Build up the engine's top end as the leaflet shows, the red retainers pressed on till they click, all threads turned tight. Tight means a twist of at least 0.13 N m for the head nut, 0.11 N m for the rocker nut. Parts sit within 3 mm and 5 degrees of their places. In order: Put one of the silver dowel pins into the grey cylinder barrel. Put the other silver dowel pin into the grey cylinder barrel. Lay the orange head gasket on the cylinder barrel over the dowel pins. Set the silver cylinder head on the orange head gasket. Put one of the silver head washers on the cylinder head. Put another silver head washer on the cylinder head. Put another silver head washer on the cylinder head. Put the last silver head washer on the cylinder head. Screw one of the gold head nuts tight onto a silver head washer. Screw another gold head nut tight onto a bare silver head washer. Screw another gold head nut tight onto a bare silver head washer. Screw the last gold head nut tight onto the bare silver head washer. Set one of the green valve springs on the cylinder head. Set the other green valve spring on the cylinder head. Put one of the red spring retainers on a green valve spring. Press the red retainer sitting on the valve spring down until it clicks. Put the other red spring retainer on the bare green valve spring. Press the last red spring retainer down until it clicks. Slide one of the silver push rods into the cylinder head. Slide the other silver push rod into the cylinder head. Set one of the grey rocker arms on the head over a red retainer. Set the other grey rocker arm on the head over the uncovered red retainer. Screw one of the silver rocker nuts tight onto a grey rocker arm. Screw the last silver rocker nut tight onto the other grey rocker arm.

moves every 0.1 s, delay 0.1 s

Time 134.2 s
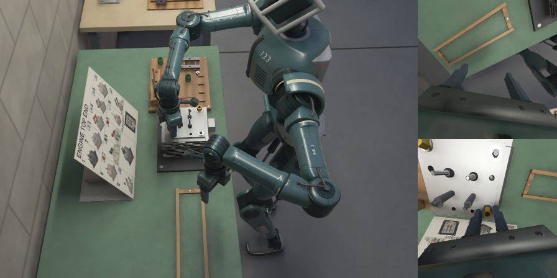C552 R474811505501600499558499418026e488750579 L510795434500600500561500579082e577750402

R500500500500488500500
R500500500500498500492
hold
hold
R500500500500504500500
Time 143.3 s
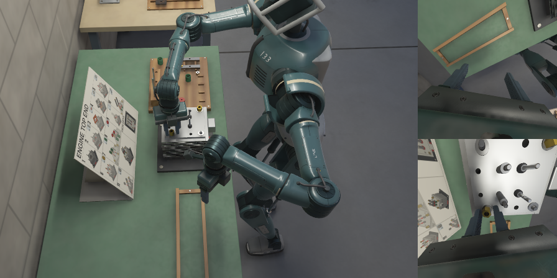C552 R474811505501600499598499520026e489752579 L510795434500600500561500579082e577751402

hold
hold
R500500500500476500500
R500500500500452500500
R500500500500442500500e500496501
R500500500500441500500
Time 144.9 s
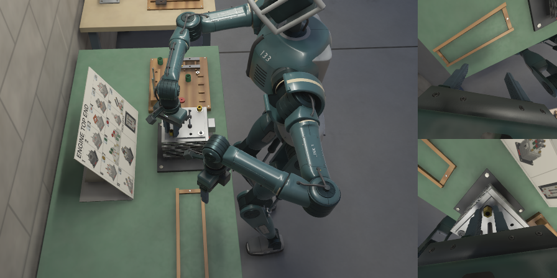C552 R474811505501600499405501531026e489751579 L510795434500600500561500579082e577750402

R500500500500441500500e500498500
R500500500501441500500 Le499502500
R500499500500441500500e500497500
R501501500500441500500
R500499500500441500500
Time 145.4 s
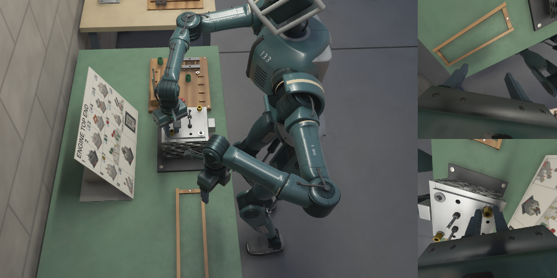C552 R474811505501600499429500429026e489750579 L510795434500600500561500579082e577750402

R500501500500442500500
R500500500500441500500e500497502
R500500501500441500500
R500500501500441500500
R499500500500446500492
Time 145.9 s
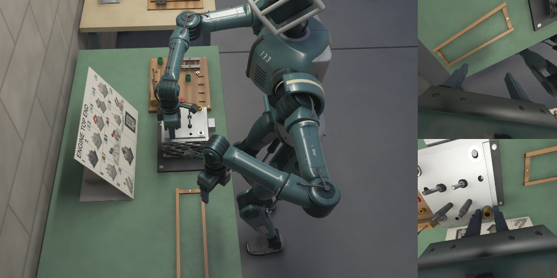C552 R474811505501600499530499405026e489751579 L510795434500600500561500579082e577751402

R499500500500465500500
R500500500500487500492
R500500500500498500492
hold
hold
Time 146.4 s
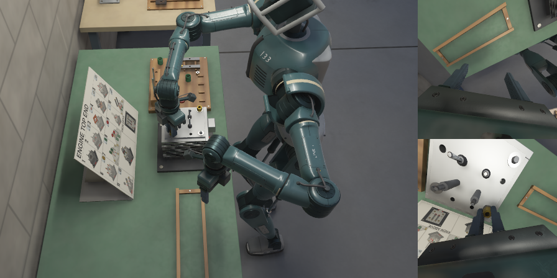C552 R474811505501600499566499425016e489751578 L510795434500600500561500579082e577751402

R500500500500504500493
R500500500500524500500e500497501
R500500500500546500500
R500500500500557500500
R500500500500559500500e500499501
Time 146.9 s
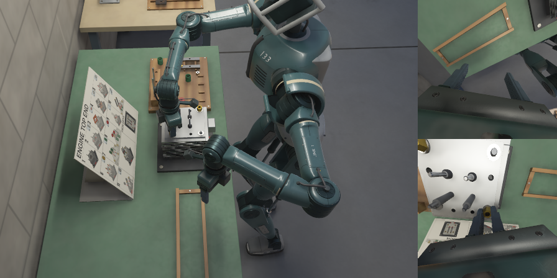C552 R474811505501600499516499401016e489751578 L510795434500600500561500579082e577750402

R500500500500559500500
R500500500500559500500
R500500500500559500500e500498501
R500500500500560500500
R500500500500559500500
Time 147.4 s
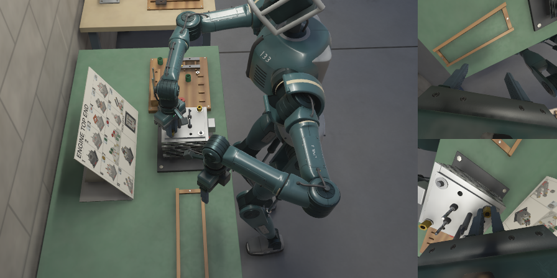C552 R474811505501600499419500441016e489750579 L510795434500600500561500579082e577751402

R500500500500558500500
R500500500500559500500e500499500
R500500500500559500500
R500500500500559500500
R500500500500560500500e500500499
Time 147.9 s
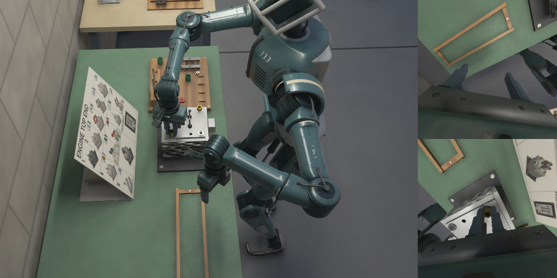C552 R474811505501600499410501543016e489751578 L510795434500600500561500579082e577751402

R500500500500559500500
R500500500500559500500
R501500500500560500500e500501500
R501500500500559500500
R501500500500558500500e500499500
